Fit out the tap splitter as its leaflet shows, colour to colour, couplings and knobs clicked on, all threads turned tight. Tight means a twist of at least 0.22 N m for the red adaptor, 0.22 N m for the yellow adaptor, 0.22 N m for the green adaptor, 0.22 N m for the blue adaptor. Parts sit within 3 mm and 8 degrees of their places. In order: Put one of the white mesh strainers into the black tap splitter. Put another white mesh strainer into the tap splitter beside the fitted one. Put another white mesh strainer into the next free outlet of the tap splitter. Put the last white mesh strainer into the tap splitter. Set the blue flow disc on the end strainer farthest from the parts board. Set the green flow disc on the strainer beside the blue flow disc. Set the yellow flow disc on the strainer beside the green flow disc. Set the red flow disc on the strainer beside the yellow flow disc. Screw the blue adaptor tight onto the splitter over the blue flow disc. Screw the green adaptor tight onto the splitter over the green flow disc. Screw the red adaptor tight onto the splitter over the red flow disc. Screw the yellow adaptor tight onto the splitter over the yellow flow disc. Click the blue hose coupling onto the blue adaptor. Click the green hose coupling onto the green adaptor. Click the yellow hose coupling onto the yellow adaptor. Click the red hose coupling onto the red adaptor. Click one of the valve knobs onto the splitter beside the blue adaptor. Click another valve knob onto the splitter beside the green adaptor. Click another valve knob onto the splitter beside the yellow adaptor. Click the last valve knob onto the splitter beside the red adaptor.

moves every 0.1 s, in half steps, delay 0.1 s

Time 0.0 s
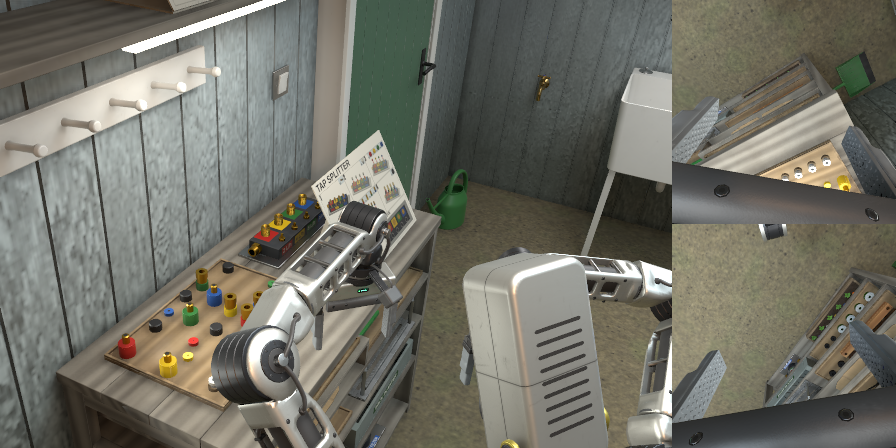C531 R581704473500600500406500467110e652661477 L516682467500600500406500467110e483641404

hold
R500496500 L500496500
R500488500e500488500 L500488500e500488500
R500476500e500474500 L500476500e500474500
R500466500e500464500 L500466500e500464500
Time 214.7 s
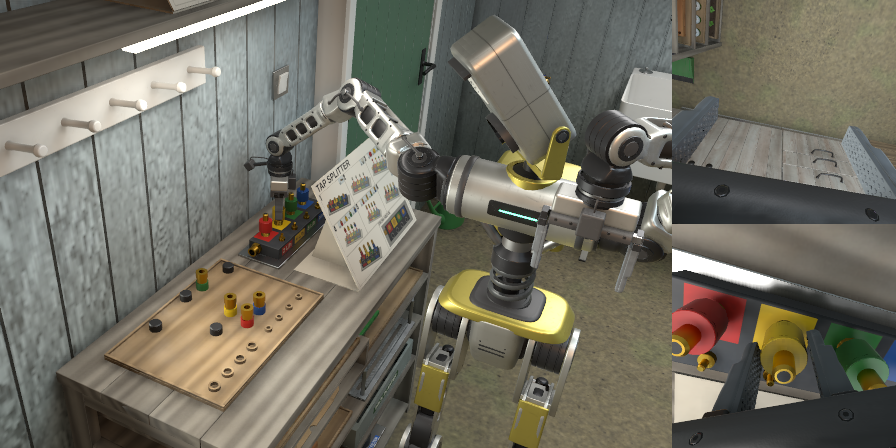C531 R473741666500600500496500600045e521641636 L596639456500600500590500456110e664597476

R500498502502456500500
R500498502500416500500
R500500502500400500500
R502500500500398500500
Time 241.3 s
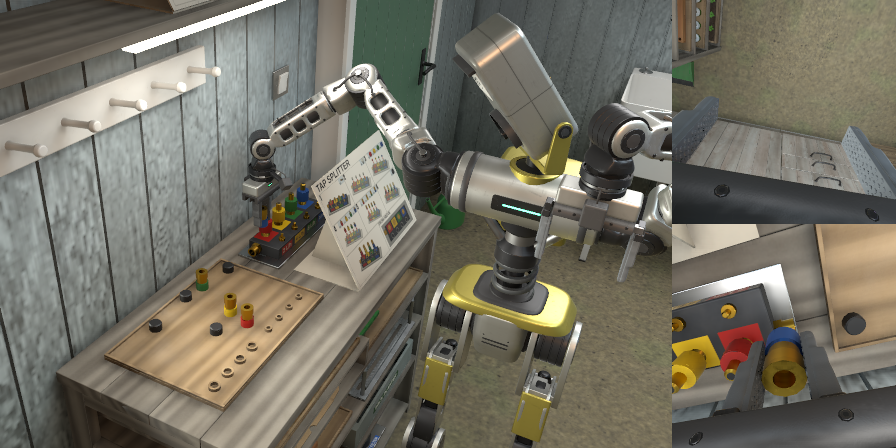C531 R464727636500600500455500411030e524634641 L599638463500600500590500456110e667597483

R528490606
R537492603
R541494601
R543494600
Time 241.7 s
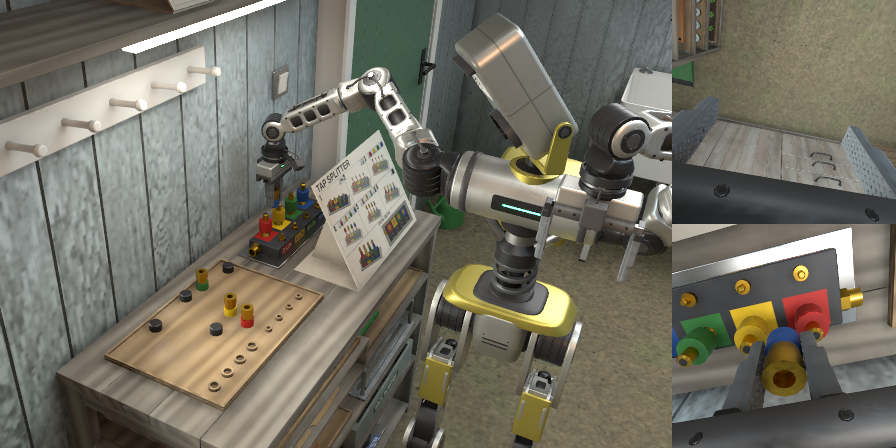C531 R471725659500600500456500410030e533637645 L599638463500600500590500456110e667597483

R543494600
R543494600
R543494600
R544494596
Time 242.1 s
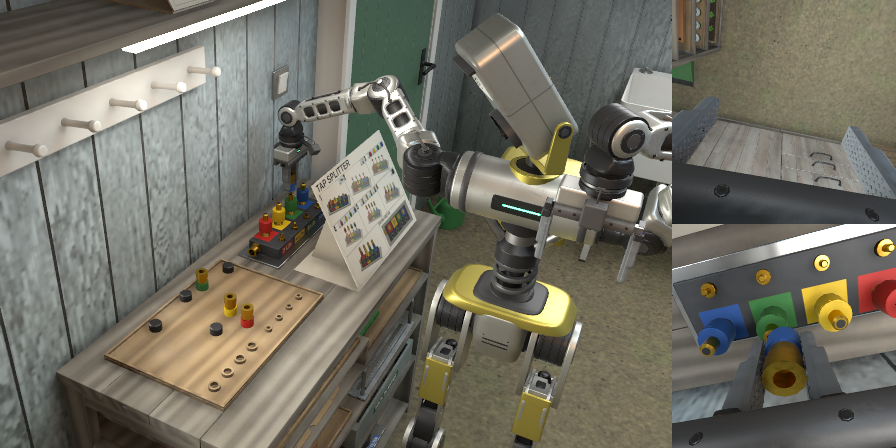C531 R480724681500600500456500410030e539643648 L599638463500600500590500456110e667597483

R537494578
R523496558
R512498530
hold
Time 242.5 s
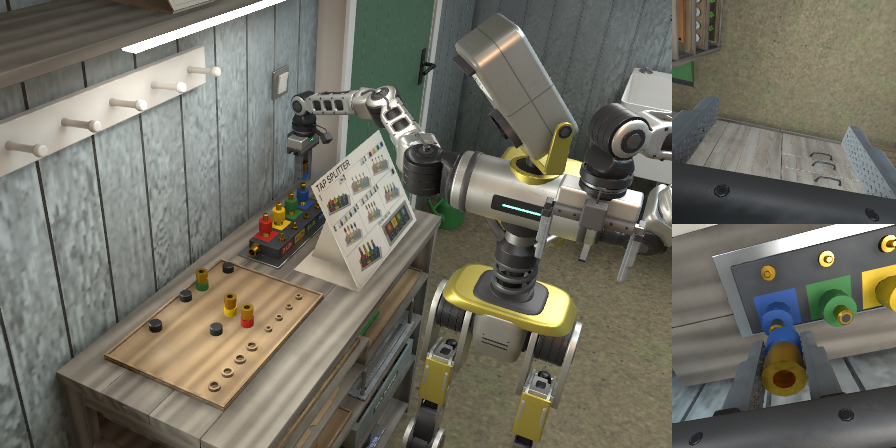C531 R487723697500600500456500410030e539650649 L599638463500600500590500456110e667597483

hold
R500498500
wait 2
R500500502
hold
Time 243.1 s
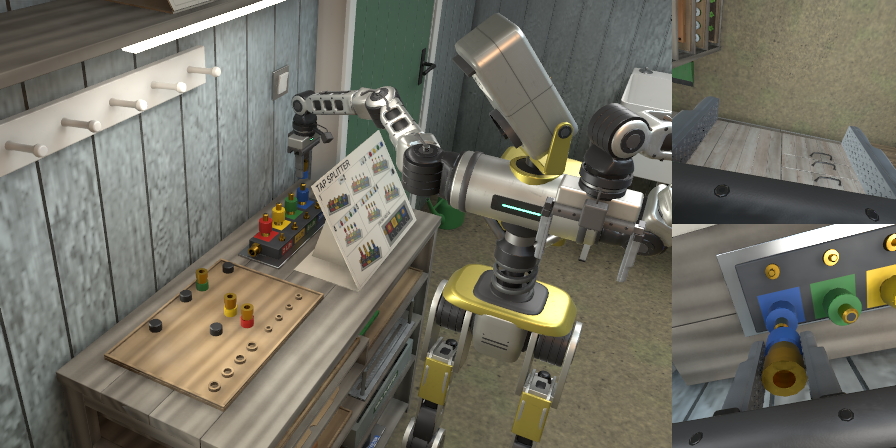C531 R487723697500600501456500410030e538650649 L599638463500600500590500456110e667597483

hold
hold
R500516500
R502530500
R502530500
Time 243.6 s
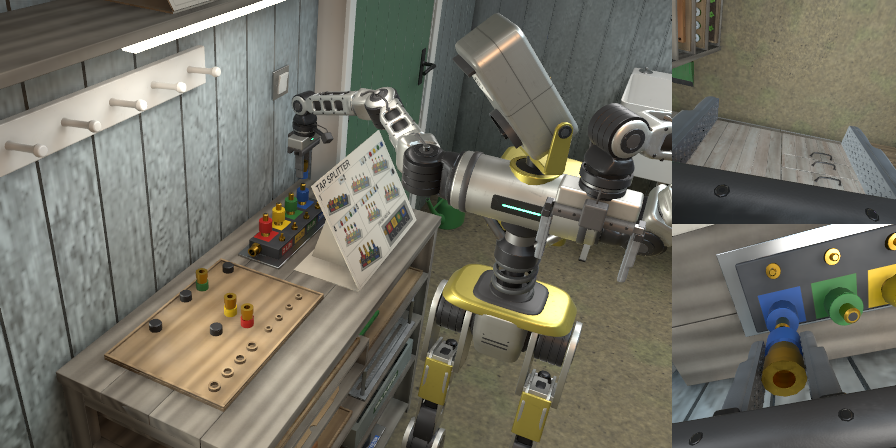C531 R487724697500600501456500410030e538651649 L599638463500600500590500456110e667597483

R500524500
R500524500
R500526500
R500528500
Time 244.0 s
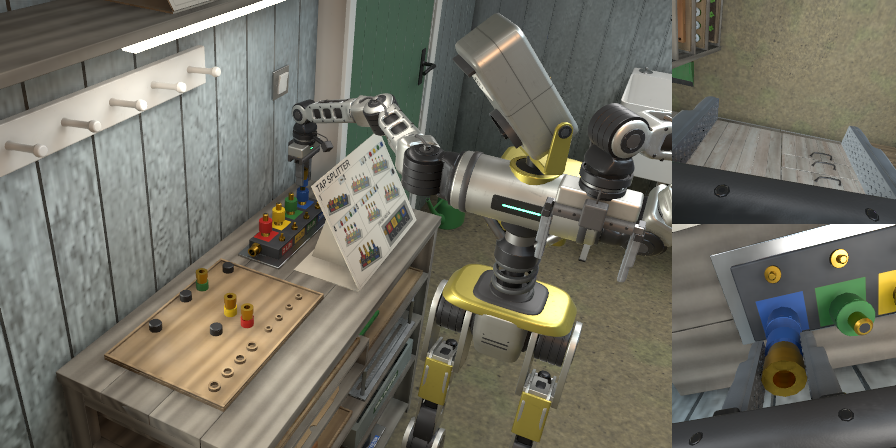C531 R488730697500600500456500410030e537655649 L599638463500600500590500456110e667597483

R500534500
R500538500498500500500
R500544500
R500540500
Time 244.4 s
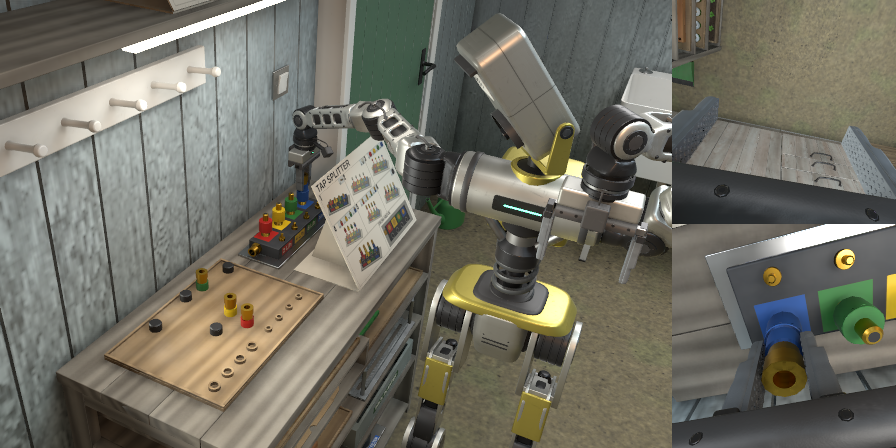C531 R488734697499600501456500410030e536659648 L599639462500600500590500456110e667597483

hold
hold
R500528500
R500516500
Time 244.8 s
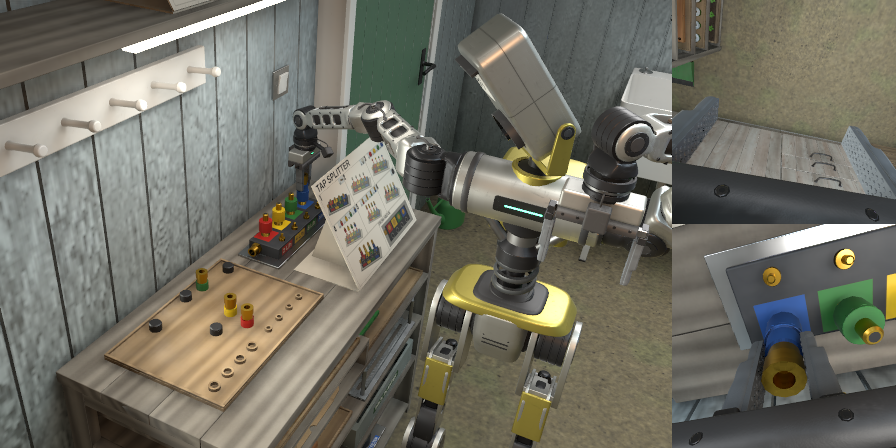C531 R488734697499600501456500410030e536659648 L600639462500600500590501456110e667597483

R500504500
R500494500
R500490500
hold
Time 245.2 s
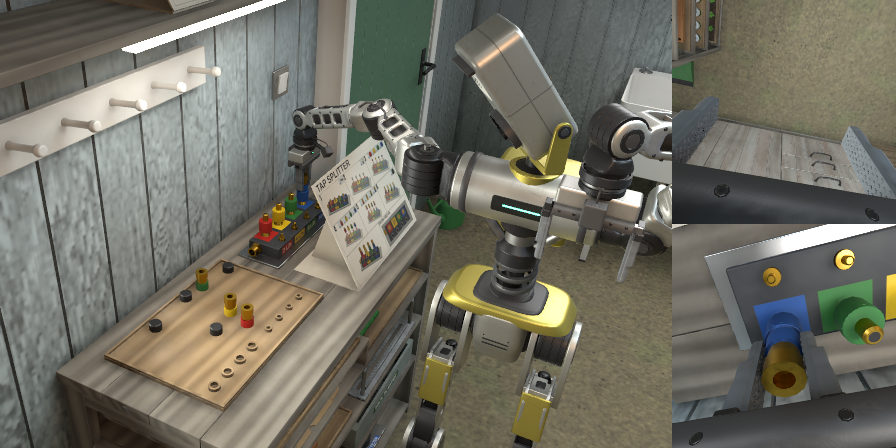C531 R488734697500600500456500410030e537658649 L599638463500600500590500456110e667597483

hold
hold
R500496500500500500512
R500498500
hold
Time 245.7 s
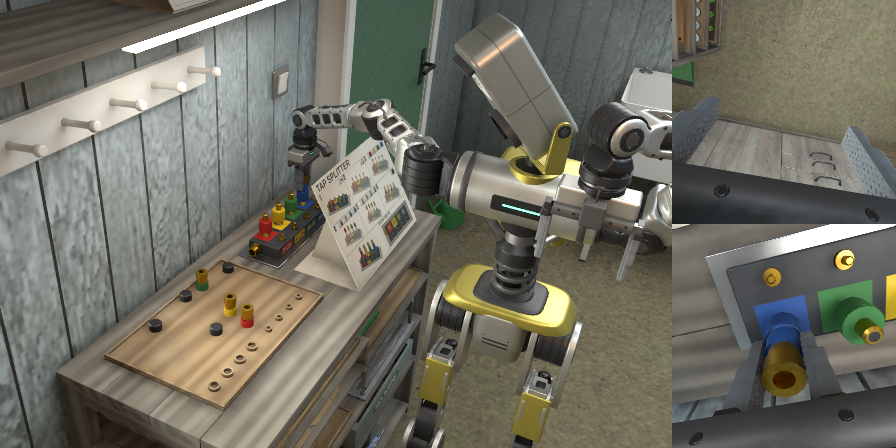C531 R488734698500600500456500410041e537658649 L599638463500600500590500456110e667597483

hold
hold
R500502498
hold
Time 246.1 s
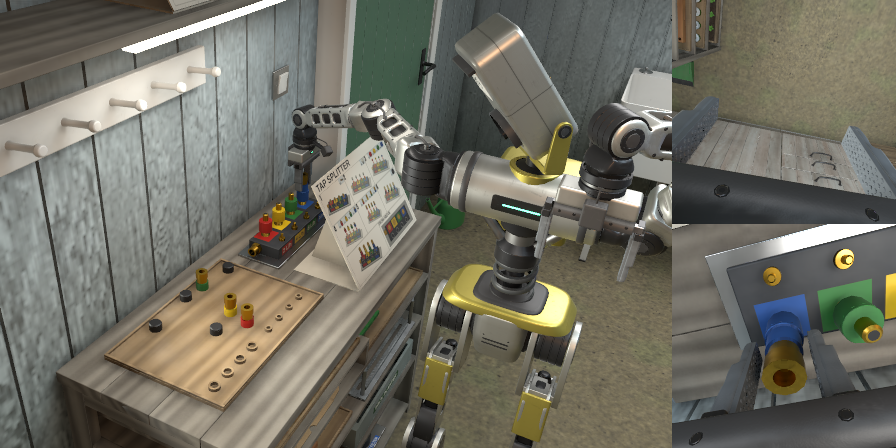C531 R488734697500600500456500410042e537658649 L599638463500600500590500456110e667597483

hold
hold
hold
Re498496500
hold
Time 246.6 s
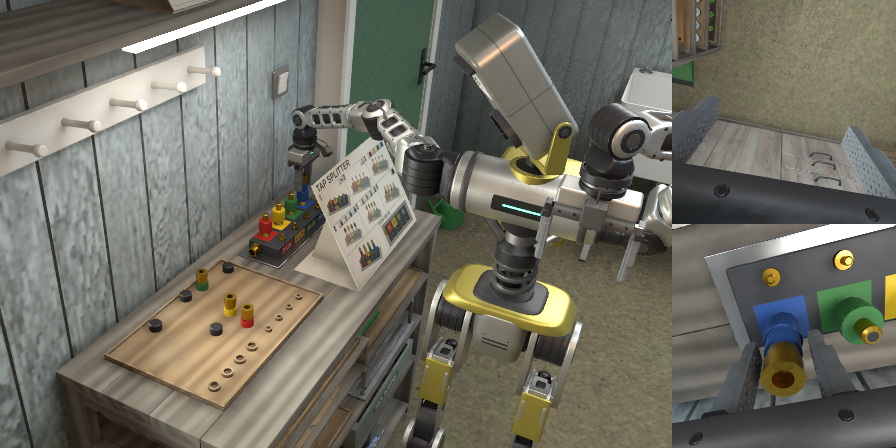C531 R488734697500600500456500410042e537658649 L599638463500600500590500456110e667597483

R500502500
hold
R500500500
hold
R500496500
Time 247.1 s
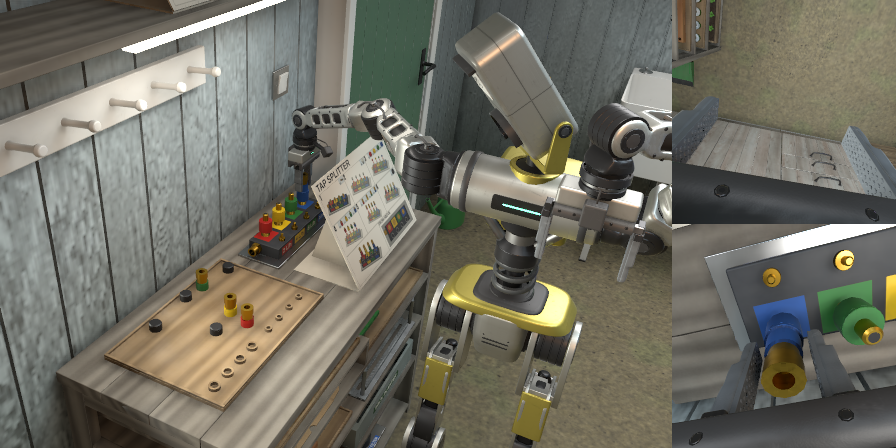C531 R488734697500600500456500410042e536658648 L599639463500600500590500456110e667597483

R500474500
R500450498500500500504
R499430494
R491428482e510444498
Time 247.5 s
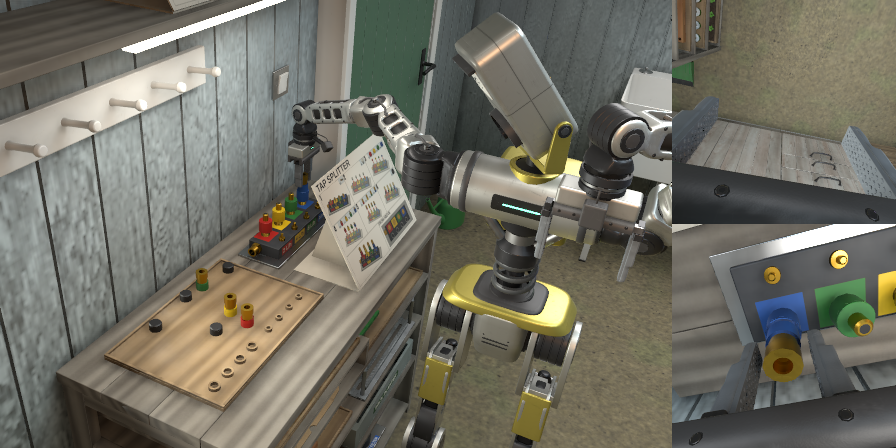C531 R488729697500600500456500410046e538654649 L599638463500600500590500456110e667597483

R474458456500498500500e505450497
R456492429500496500500
R447512413500494500500
R446518407500494500500
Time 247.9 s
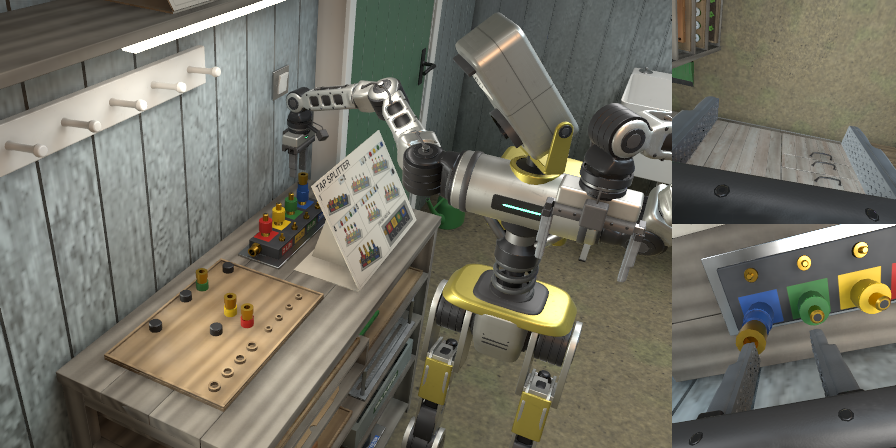C531 R484719690500600500457500410046e539644648 L599638463500600500590500456110e667597483

R446520405500492500500
R444520404500492500500
R444518404498492500500e458492485
R446518407498490500500e452494483
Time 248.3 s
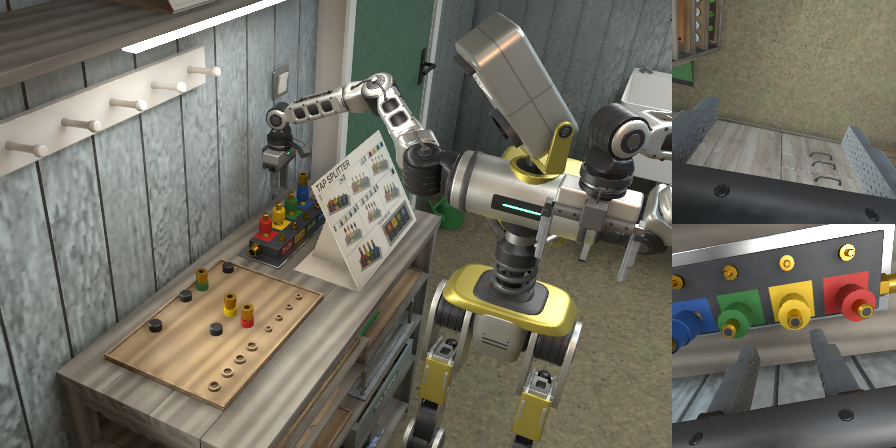C531 R470723667500600501463501407046e534641646 L599638463500600500590500456110e667597483

R444520406500490502500
R444520406500490502500
R446520407500490500500
R446520405500490500500
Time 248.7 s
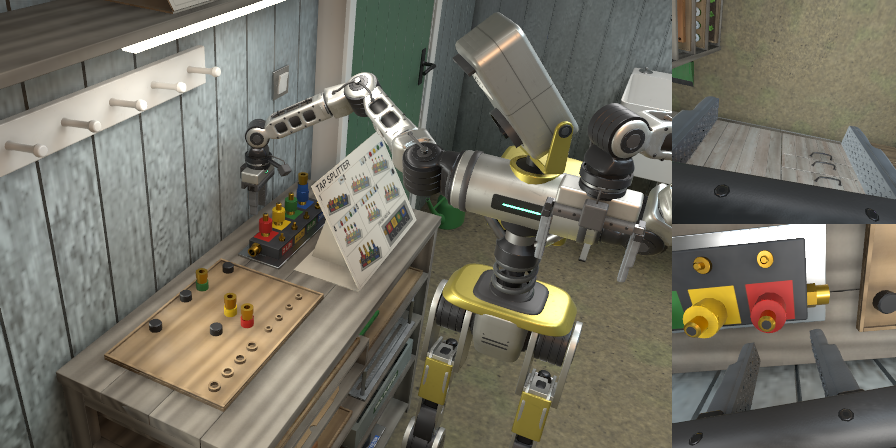C531 R458728646500600500469500405046e523641642 L599639463500600500590500456110e667597483

R444520404500492500500
R444522406500492500500
R446522407498492500500
R446522407498492502500
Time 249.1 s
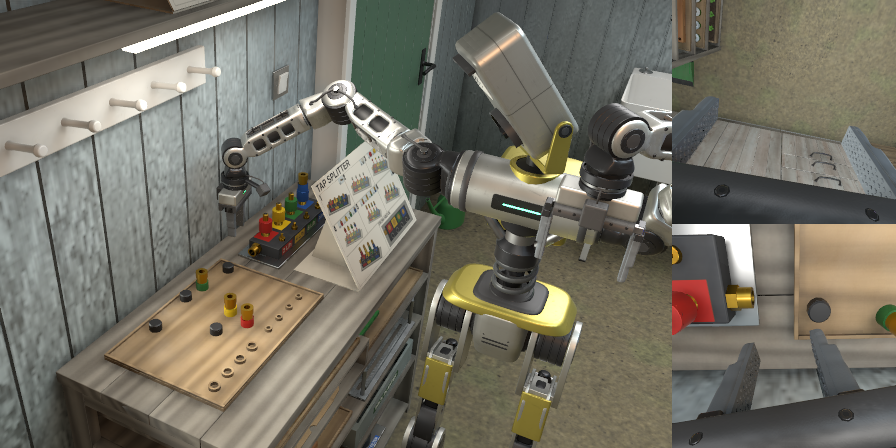C531 R446732625500600501476501403046e509644634 L599639463500600500590500456110e667597483

R446522407500494502500
R447520409500494500500
R455516424500496500500
R468514446
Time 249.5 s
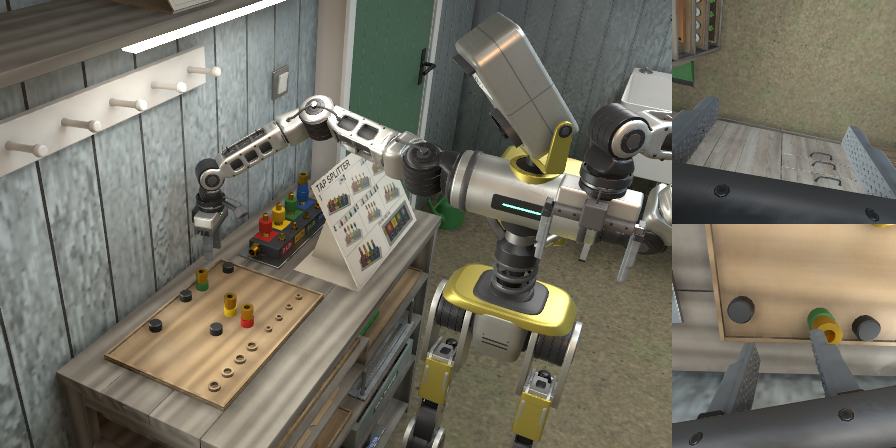C531 R434737605500600500481500402046e497650622 L599638463500600500590500456110e667597483

R482508471
hold
hold
hold
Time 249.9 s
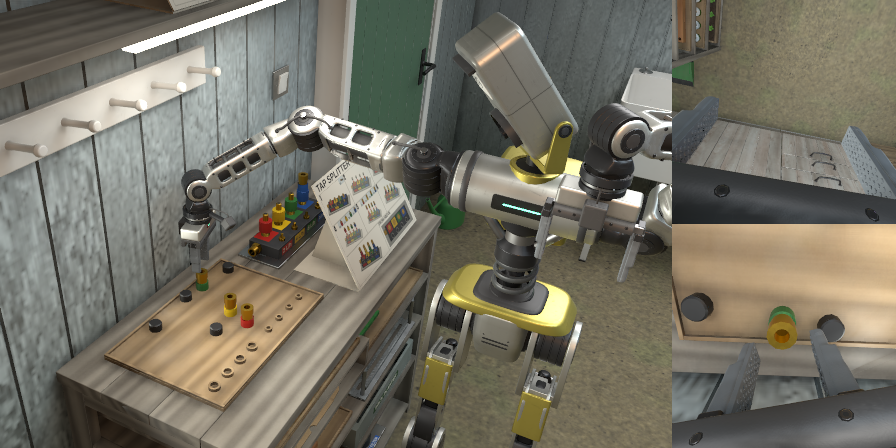C531 R430739597500600500482500402046e492653616 L599639463500600500590500456110e667597483

hold
R500522502
R502544502
R502552502
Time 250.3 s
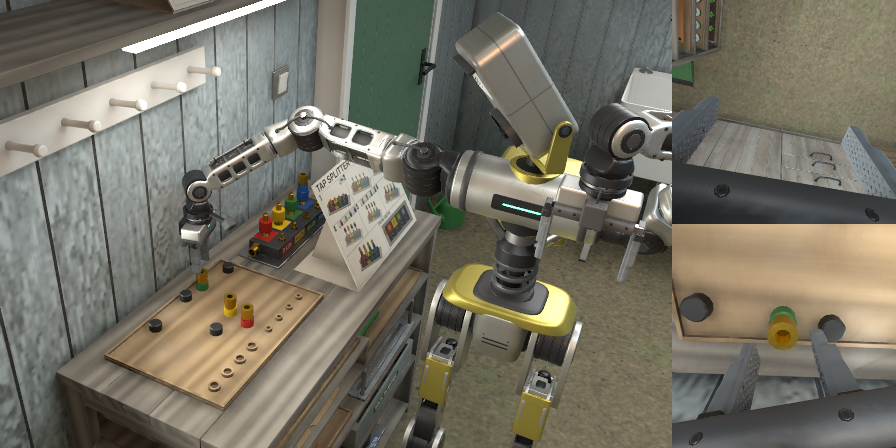C531 R430741597500600500482500402046e492654616 L599638463500600500590500456110e667597483

R500550500
R500540500
R500530500
R500520500
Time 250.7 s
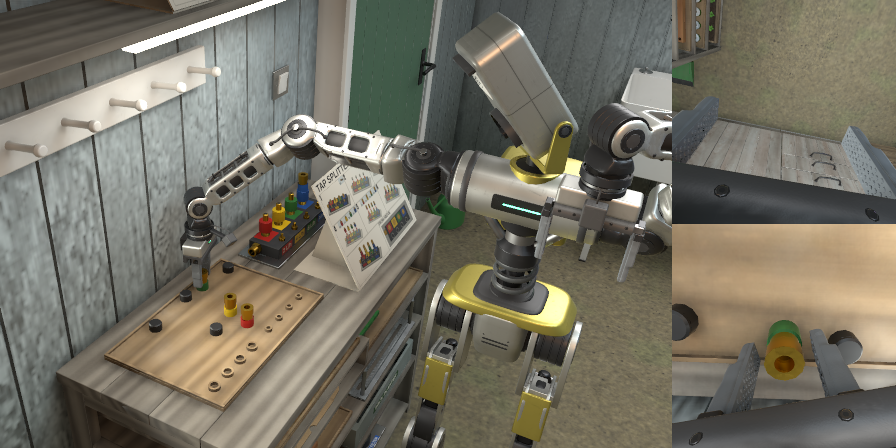C531 R430751597500600500482500402046e489657611 L599639463500600500590500456110e667597483

R500512500
hold
hold
R500500500500500500470
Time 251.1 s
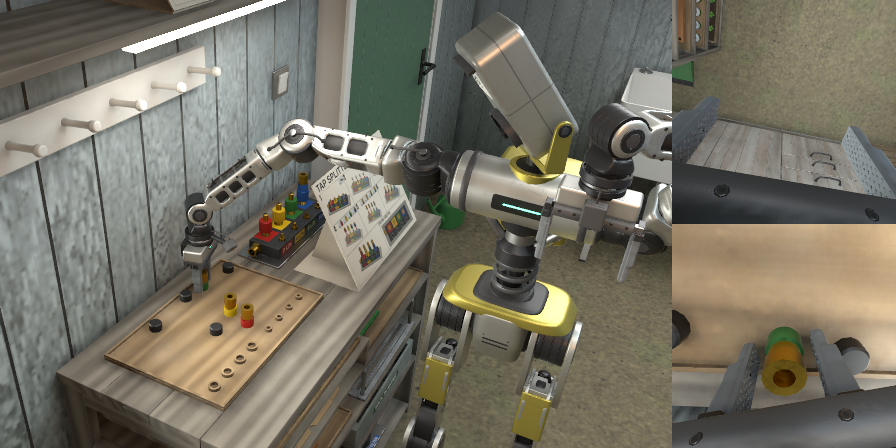C531 R430754597500600500482500402046e488658609 L599639463500600500590500456110e667597483

hold
hold
hold
hold
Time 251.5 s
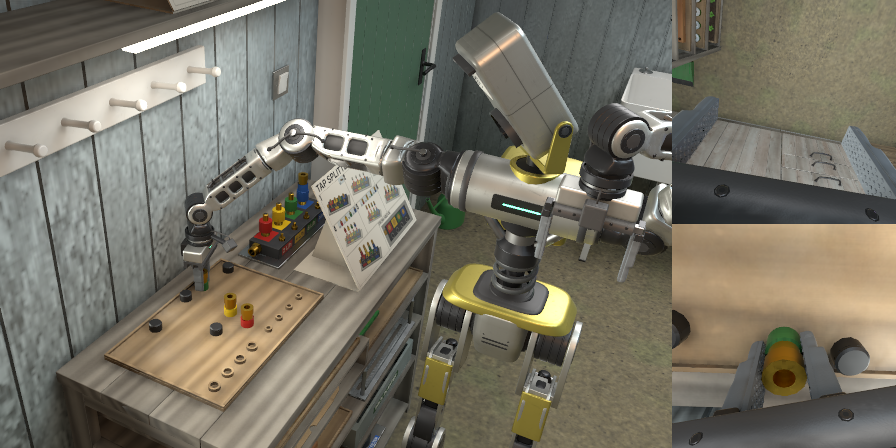C531 R430754597500600500482500402030e488658609 L599639463500600500590500456110e667597483

hold
R500476500
R500450500
R501424504
R506414511
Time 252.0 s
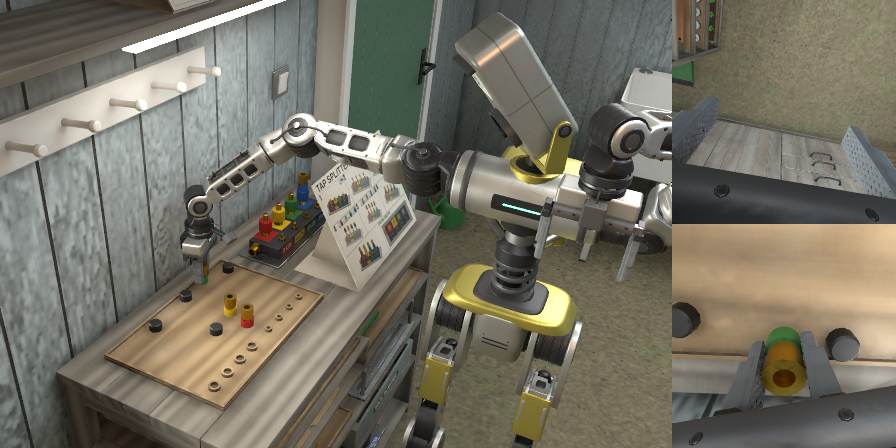C531 R430747597500600500482500402030e490656612 L599639463500600500590500456110e667597483

R521432536500502500500e538476554
R537458560500504500500
R547474578500506500500
R551480587500506498500
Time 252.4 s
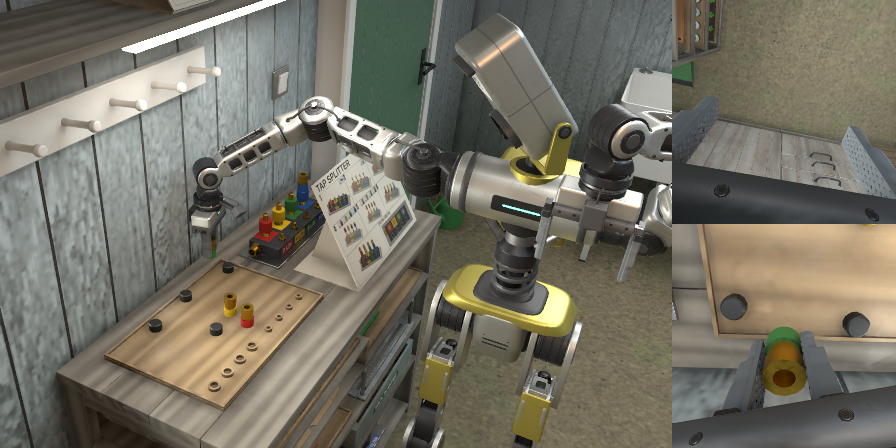C531 R436734607499600500480500402030e498650624 L599639463500600500590500456110e667597483

R555484591500508498500
R555484591500510500500
R555482591500510500500
R553480589500510500500
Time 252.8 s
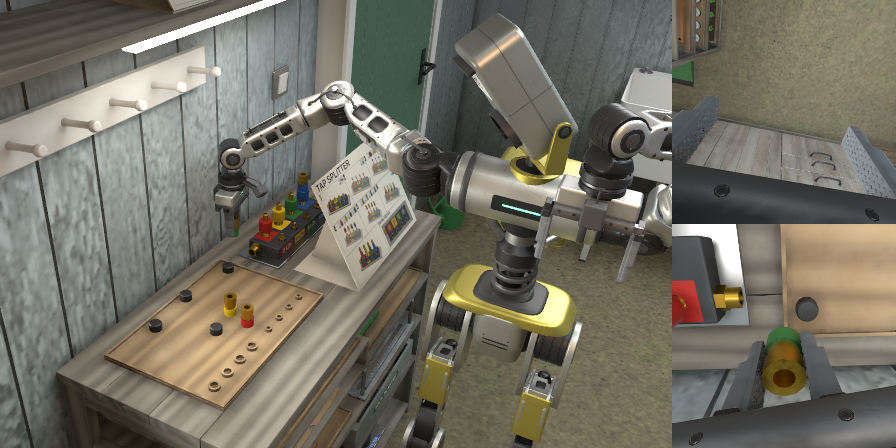C531 R448730627500600500473500404030e510644635 L599638463500600500590500456110e667597483

R553482589500510500500
R553484591500510500500
R555488591500512498500
R555490591500512498500
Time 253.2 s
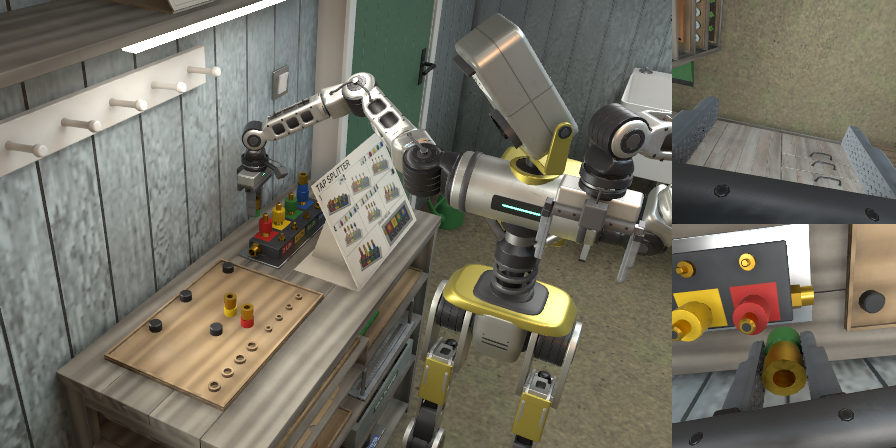C531 R459726647499600500466500406030e523640642 L599639463500600500590500456110e667597483

R555492591500510500500
R555492591500508500500
R555492591500508500500
R553492587502508500500
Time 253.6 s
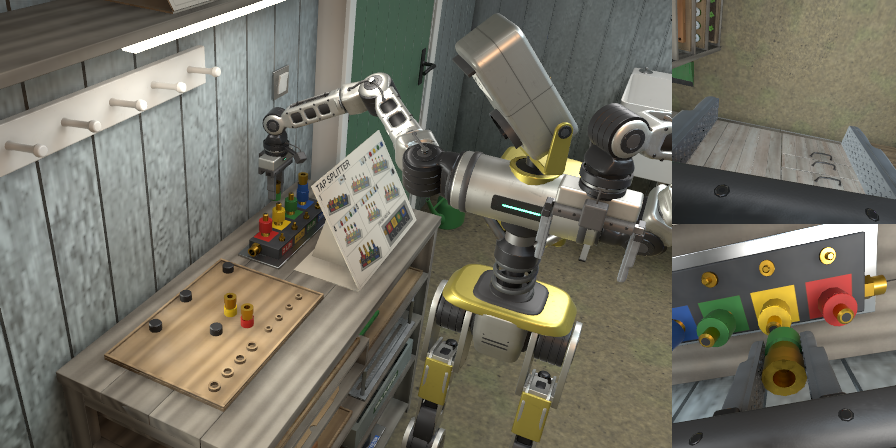C531 R470725665500600500460500409030e534641646 L599638463500600500590500456110e667597483

R544494571
R530494553
R516498529
hold
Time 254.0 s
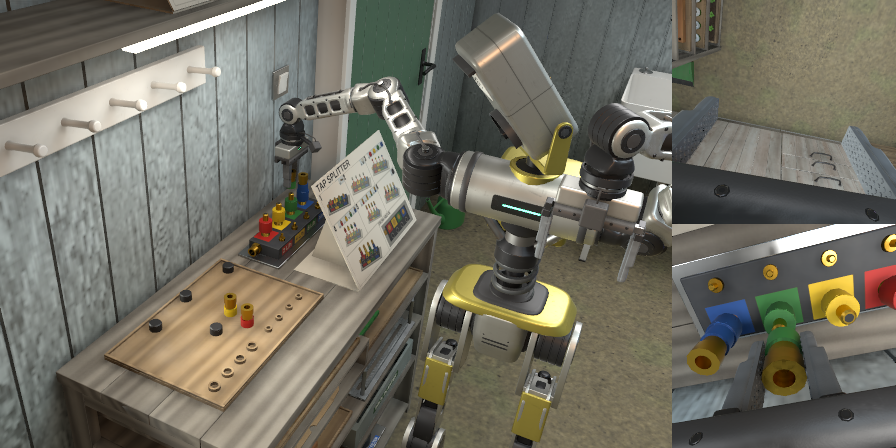C531 R480723682500600500456500410030e539644648 L599638463500600500590500456110e667597483

hold
R498498498
hold
hold
